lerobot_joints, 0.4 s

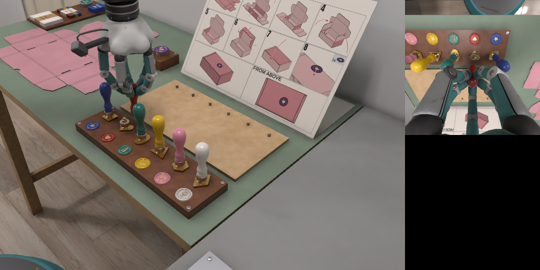R joints 11 27 120 0 32 -61, 501 -86 114, 1 0 -100, 65 76 1, 17, tips 0 -16 145, 15 -5 145, 9 14 145, -9 13 146, -16 -4 145. Torso joints 726. Camera 248 -753 527, 43 67 -61, 85 -53 1
{"j1.pos": 11.2, "j2.pos": 27.4, "j3.pos": 120.4, "j4.pos": 0.3, "j5.pos": 31.5, "j6.pos": -60.8, "grip.pos": 10, "thumb_x.pos": 0.0, "thumb_y.pos": -16.2, "thumb_z.pos": 145.2, "index_x.pos": 15.3, "index_y.pos": -5.3, "index_z.pos": 144.9, "middle_x.pos": 9.1, "middle_y.pos": 13.6, "middle_z.pos": 145.5, "ring_x.pos": -9.4, "ring_y.pos": 13.2, "ring_z.pos": 145.6, "little_x.pos": -15.9, "little_y.pos": -4.4, "little_z.pos": 145.1, "t1.pos": 725.6}

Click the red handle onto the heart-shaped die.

{"j1.pos": 11.8, "j2.pos": 24.8, "j3.pos": 124.8, "j4.pos": 0.1, "j5.pos": 30.2, "j6.pos": -61.3, "grip.pos": 20, "thumb_x.pos": 0.0, "thumb_y.pos": 15.8, "thumb_z.pos": 119.2, "index_x.pos": -24.6, "index_y.pos": 8.5, "index_z.pos": 105.0, "middle_x.pos": -16.5, "middle_y.pos": -22.4, "middle_z.pos": 102.9, "ring_x.pos": 16.8, "ring_y.pos": -23.1, "ring_z.pos": 102.4, "little_x.pos": 26.0, "little_y.pos": 5.6, "little_z.pos": 104.1, "t1.pos": 725.6}
